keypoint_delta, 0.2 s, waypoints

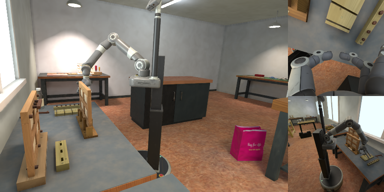R -570 402 1671, -4 100 3, -73 -5 68, 17, tips 0 -21 158, 30 125 157, 0 19 160, -30 125 157. Base. Camera 567, 1 22 97, 100 -5 0

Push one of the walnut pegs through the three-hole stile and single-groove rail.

R401567578491500501511500506t500499499i500500500m500500501r500500500 B500500500
